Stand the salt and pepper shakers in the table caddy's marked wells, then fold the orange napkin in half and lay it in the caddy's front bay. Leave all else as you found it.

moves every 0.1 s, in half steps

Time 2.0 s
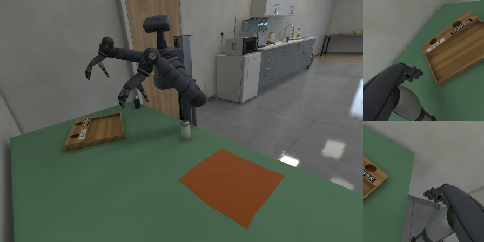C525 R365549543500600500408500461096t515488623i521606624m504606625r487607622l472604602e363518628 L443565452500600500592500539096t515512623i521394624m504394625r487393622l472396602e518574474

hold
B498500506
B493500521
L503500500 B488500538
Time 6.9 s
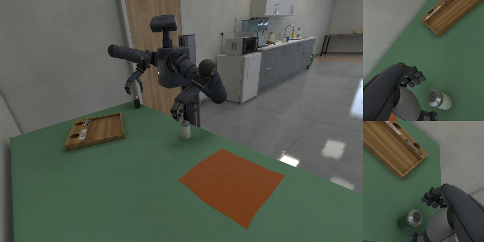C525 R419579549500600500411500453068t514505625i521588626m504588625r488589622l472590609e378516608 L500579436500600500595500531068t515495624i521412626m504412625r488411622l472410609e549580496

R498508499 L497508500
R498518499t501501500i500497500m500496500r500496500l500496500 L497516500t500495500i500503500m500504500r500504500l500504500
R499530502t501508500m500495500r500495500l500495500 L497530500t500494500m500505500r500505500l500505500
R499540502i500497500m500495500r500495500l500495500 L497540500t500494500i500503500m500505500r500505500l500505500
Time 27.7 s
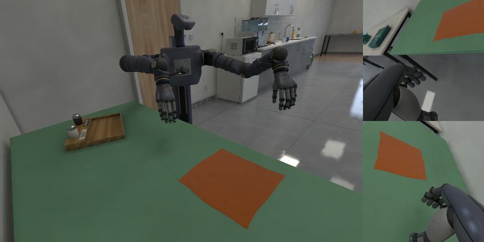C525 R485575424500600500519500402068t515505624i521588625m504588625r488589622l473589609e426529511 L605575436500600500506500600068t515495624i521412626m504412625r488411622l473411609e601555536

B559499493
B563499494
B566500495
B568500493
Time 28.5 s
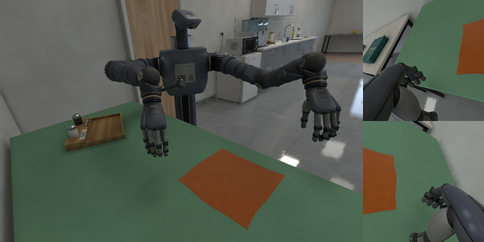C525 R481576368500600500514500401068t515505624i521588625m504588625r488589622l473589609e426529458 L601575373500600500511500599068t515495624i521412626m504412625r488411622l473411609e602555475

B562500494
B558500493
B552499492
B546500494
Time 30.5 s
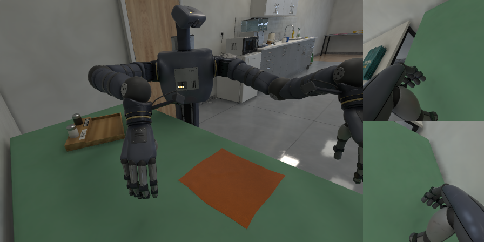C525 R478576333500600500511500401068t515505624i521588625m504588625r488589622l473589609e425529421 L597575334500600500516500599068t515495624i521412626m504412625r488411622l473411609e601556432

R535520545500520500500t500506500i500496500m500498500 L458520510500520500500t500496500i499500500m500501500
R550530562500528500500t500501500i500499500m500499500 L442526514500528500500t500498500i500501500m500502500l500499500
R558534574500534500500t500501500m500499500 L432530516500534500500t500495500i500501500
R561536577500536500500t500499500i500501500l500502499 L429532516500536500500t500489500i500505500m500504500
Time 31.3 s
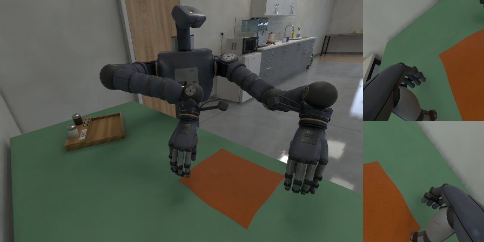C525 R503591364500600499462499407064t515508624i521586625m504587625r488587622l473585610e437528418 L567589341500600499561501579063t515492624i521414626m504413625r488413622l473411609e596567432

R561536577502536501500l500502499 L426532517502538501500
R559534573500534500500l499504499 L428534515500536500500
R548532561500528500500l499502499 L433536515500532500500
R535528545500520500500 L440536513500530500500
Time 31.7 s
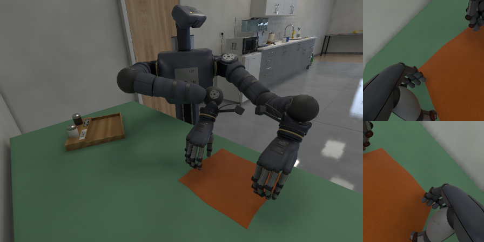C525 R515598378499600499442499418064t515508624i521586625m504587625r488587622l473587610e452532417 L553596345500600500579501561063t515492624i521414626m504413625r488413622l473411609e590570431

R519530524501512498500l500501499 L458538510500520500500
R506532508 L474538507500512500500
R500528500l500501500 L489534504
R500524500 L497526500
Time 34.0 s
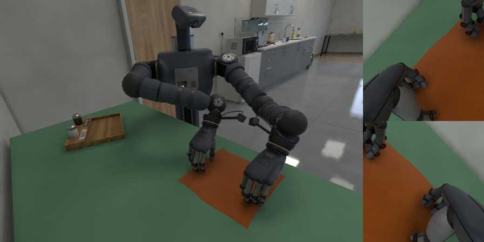C525 R517605379500600499439499421061t515507624i521579626m504586625r488569622l472570609e456537416 L547605346499600499584501554050t515491624i521431625m504422626r488431622l473424610e586574431

Rt501513500i499495499m500497500l500508500 Li500504500m500506499r500505500l500503500
Rt501520499i499491499m500495500 Li500504500m500501499r500505500l500503500
R500510500t501522497i500491498m500493499l500501500 Li500504500r500505500l500504500
Rt501522497i500492499m500492499r500499500l500498500 Li500505500r500505500l500504500
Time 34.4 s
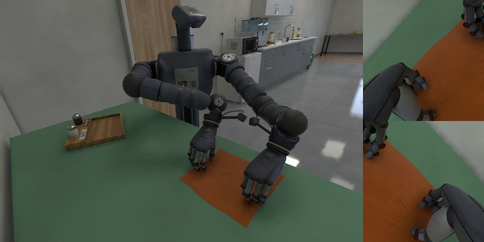C525 R517605380500600499439500420046t515516624i521570624m504583625r488576622l472578609e456537417 L548605346500600499584501554046t514490624i521434625m504424625r488437622l473427610e586574431

Rt502519497i500493499m500492499r500495500l500495500 Li500505500r500505500l500504500
Rt501513498i500494500m500491500r500494500l500494500 Li500506500r500505500l500505500
Rt501509498i500494499m500491500r500494500l500494500 Li500507499r500506500l500505500
Rt500506499i500495499m500491500r500494500l500495500 Li500507499r500506500l500506500
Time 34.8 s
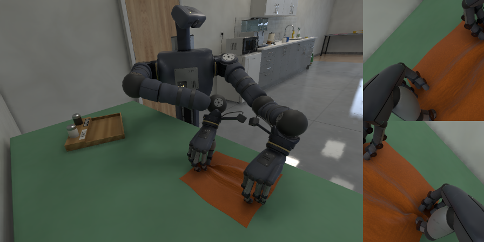C525 R516605379499600499439498421020t516535621i521562624m504578624r488570622l472572609e456537416 L547605346499600499584501554045t515490624i521437626m504423625r488444622l472433610e586574431

Rt500504499i500495499m500491499r500495500l500496500 Lt501490499i499506498m500502500r500493500l500501500
Rt500503500i500496500m500491500r500496500l500496500 Lt500493500i500502499m500503500r500501500l500504500
Rt500503500i500497500m500491500r500497500 Lt500492500m500504500r500506500l500506500
Rt500503500i500497500m500491500r500497500l501497500 Lt500493501m500504501r500506499
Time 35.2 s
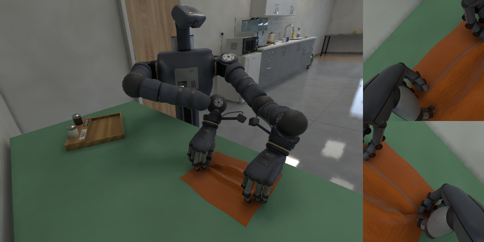C525 R516605379499600498439498421011t516540621i521557623m504574625r488564622l472566609e456537417 L547605346499600499584501554036t515483624i521439625m504427625r488447622l472440610e586574431

Rt500504499i500496499m500490499r500497500l501497500 Lt500493500i500501500m500504500r500507499l500506500
Rt500504499i500496500r500497500l500496500 Lt500492500m500505500r500505500l500506500
Ri500496499m500491498r500497500 Lt500491500m500505500l500506500
Rt500505499i500495499r500497500l500497500 Lt500496500m500505500l501506499
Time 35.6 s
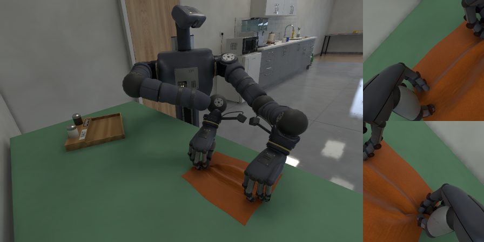C525 R516605379499600498439498421005t516541621i521556623m504567625r488560622l472562609e456537417 L548605346500600499584500554029t515480625i521440625m504432625r488453622l472447610e586574431

Rm500493499 Lm500505500l501505499
Rt500505498i499494498r500498500l500498500 Lm500505500
Rt500506498i499493498m500495499r500498500l500498500 Lm500505500l500501500
Rm500495499l500498500 Lm500505500
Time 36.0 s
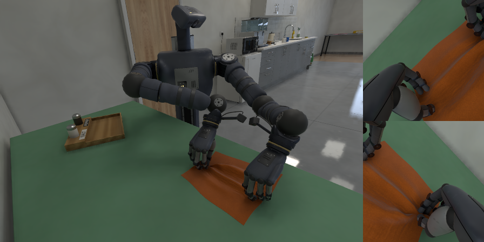C525 R516605379499600499439498421004t516542621i521556624m504565625r488557622l472559609e456537417 L548605346500600499584500554026t516481625i521440625m504439625r488453622l473451609e586574431

Lm500505500
Rm501495499r500499500l500499500 Lm500505500
Rt501507498i500492498m501494499l500499500 Lm500505500
Rr500499500 Lm500505500
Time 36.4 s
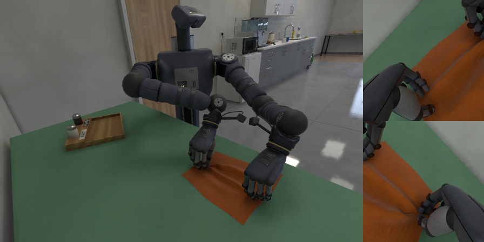C525 R516605379499600499439498421003t516542621i521556624m504564625r488556622l472558609e456537416 L548605346500600499584500554023t515481625i521440625m504445626r488453622l473451609e586574431

Rr500499500l500499500 Lm500506500
Rt501508497i499491497m500494498r500498500l500498500 Lm500506500
Lm500506499
Lt500487498i499503499m501502499r500497500l500497500
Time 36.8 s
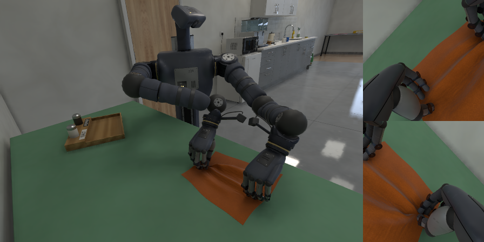C525 R516605379499600499439498421002t516542621i521555625m504563625r488554622l472556609e456537417 L547605346500600499584501554018t515478625i521440625m503450626r488453622l473451609e586574431

Lt501481496i499507498m501503498
Rt501509497 Lt501475494i499510497m501504498r500498500l500498500
Ri500490497 Lt501480494
Rm500496499r500499500 Li500505498m500504498r500501500l500502500
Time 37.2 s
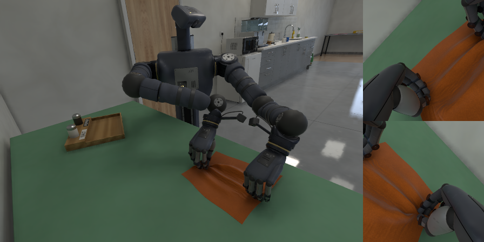C525 R516605379499600499439498421001t516542621i521555625m504561624r488554622l472556609e456537416 L548605346500600499584501554000t516460621i520448623m504452624r488451622l472448609e586574431

Rm500496499l500499500 L503504500t500490497i500504499r500502500
Rt501509496i499489496m500496499 Lm500504499l500502500
R503508503r500499500
L503502500t501492497i500507498m500504499
Rt501510497 Lt501491497m501505499
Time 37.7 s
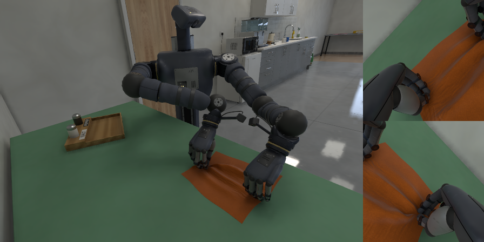C525 R516605379499600499439499421000t516542621i521555625m504559624r488552622l472555609e456537417 L547605346500600499584501554000t516457621i521448624m504455624r488453622l472451609e586574431

hold
Rm500497499l500499500 L503502500i499507497
Rt501510496i499488496m500496499r500499500 Lt501490496i499508497m500503498
hold
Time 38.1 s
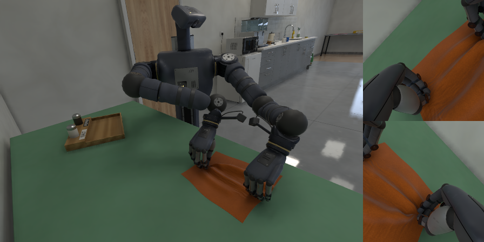C525 R516605379499600499439499421000t516543622i521556626m504558624r488552622l472554609e456537417 L548605346500600499584501554000t516457622i521448624m505456625r488453622l472451609e586574431

R502506501l501499500 L501502498
Rt501511496 L501500498
Ri500487496r500499500
Rm500497499l500499500
R503506503i499487495
Rt501512495r500499500l500499500 L501500498
Ri498487495
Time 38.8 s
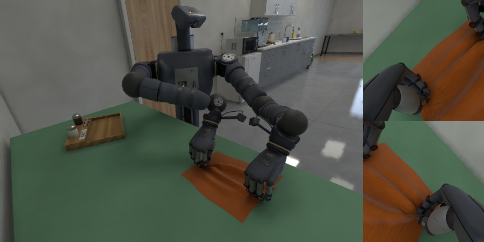C525 R516604379499600499439499421000t516543622i521555626m504556624r488550622l473552609e456537417 L548605346500600499584500554000t516457622i521448625m505456624r488453622l472451609e586574431

hold
R502506501
hold
R502504501 L500498500
R502496501 L500490500
R502482501 L500478500
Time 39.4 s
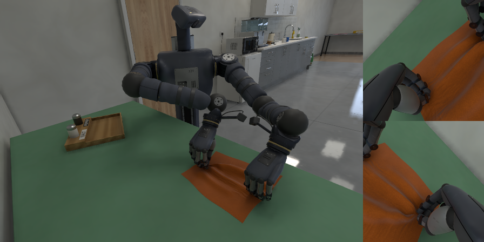C525 R517604379499600499439499421000t515543622i521555626m504556624r488550622l473552609e456537417 L548604346500600499584500554000t516457622i521448625m505456624r488453622l472451609e586574431

R502462501 L500458500
R499446502501500498500 L500446500
R499452502 L500450500
R498466499 L497468500501500498500m500498498r500497500l500496500
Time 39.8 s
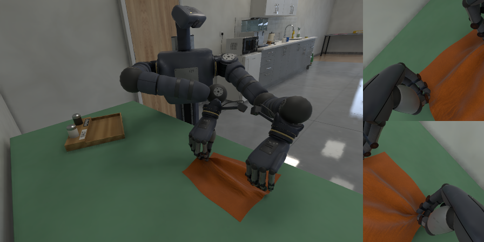C525 R517595380500600500439500421000t515543622i521555626m504555624r488550622l473552609e455532417 L548595346500600499584501554000t516457622i521448625m505456624r488453622l472451609e587570430

R500484500 L498484499
Rm500498500 L500496500t500494498i499507498m500498500r500497500
Lt499503501i500502500m500497502
R500500500l500499500 Lt499506502i500501500
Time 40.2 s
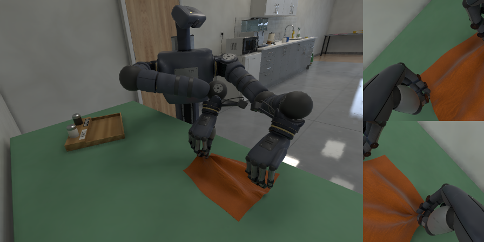C525 R517593380500600500439500421000t515543622i521555626m504555624r488550622l473552609e454530417 L548592346500600500584500554000t516457622i521447625m505453624r488449622l472447609e586569429

Rt502513495i499486495r500499500
hold
Lt500494498i500503499m500501499
Lt501486495i499507497m500503498
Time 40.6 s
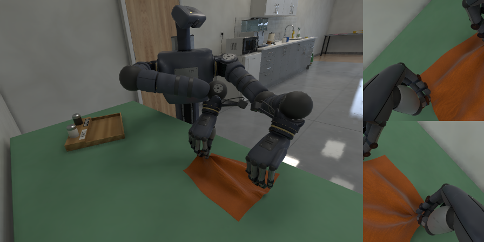C525 R517593380500600500439500421000t516542622i522554626m504554624r488549622l473551609e454530417 L548593346500600500584500554000t515460623i521449625m505451624r488449622l472447609e586569429

Rm500498499l500499500 Lt502486495i499508497m500503498
R499502502 Lt502491496i500505497m500501499r500498500l500498501
R496508505 L499502502t501505500i501492501m499488502r499488501l499490502
R494514508 L497504503t500523502i501481502m499476502r500477501l499479501
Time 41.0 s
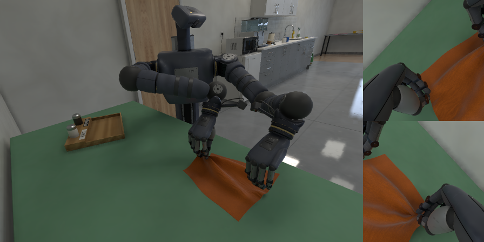C525 R516594380500600500439500421000t516542622i522554626m504553624r488549622l472550609e454531417 L548593346500600500584500554000t515458622i521447625m504449624r487445622l472443610e586569429

R491520511 L496506505t499529502i500472501m500474501r500476500l500479500
R488522511 L496508505i500480500m500484499r501486499l501482499
R491516508 L498510506t500511500i499489499m500489499r500491499l501490499
R495508503 L496510507
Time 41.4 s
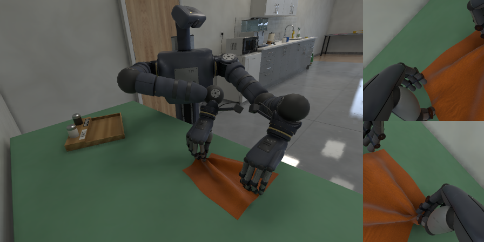C525 R514598382500600500439500421000t516542622i522554626m504553624r488549622l472550609e452533417 L547595347500600500584500554050t515486624i521420626m504422625r487421622l472419610e587570430

L496510507l501498499
L495512506
L495514506
L496518505
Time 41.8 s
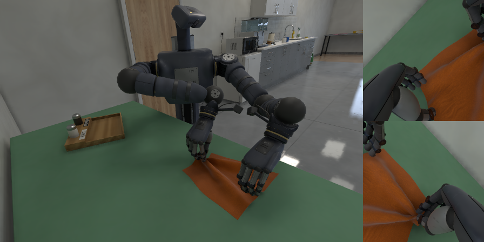C525 R514598382500600500439500421000t516542622i522554626m504553624r488549622l472550609e452533417 L546597348500600500584500554052t515487624i521420625m504419625r487419622l473417609e587573431

L499524504
L499530504
L499532502
L498528499
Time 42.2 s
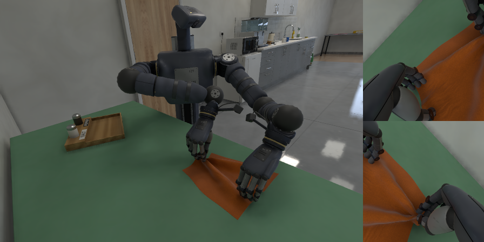C525 R514598382500600500439500421000t516542622i522554626m504553624r488549622l472550609e452533417 L546604349500600500584500554052t515487624i521420625m504419625r487419622l473417609e587576433

L500520500
L500510500
hold
hold
Lt500496500i500503500m500503500r500504500l500504500
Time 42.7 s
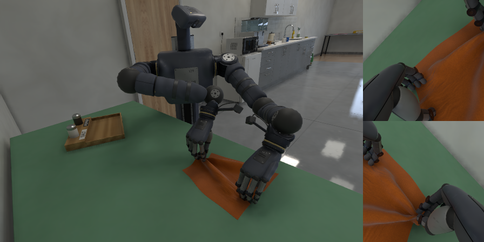C525 R514598382500600500439500421000t516542622i522554626m504553624r488549622l472550609e452533417 L546605349500600499584500554052t515487624i521420625m504420625r487419622l473418609e587577433

Lt500494500i500505500m500504500r500505500l500505500
Lm500504500r500505500l500505500
Lt500495500i500505500m500504500r500505500l500505500
Lt500495500m500504500r500505500l500505500
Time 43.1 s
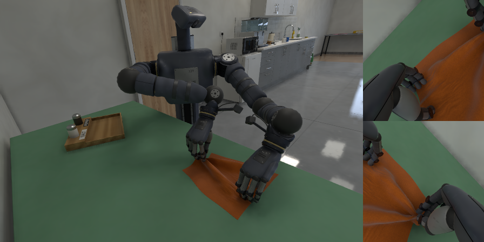C525 R514598382500600500439500421000t516542622i522554626m504553624r488549622l472550609e452533417 L546605349500600499584500554045t515483624i521421626m504424625r487426622l473425609e587577433

Li500505500m500504500r500506500l500505500
L502506501t500496500i500501500m500504500r500506500l500505500
Lt500495500m500504500r500506500l500505500
Lm500504500r500506500l500505500
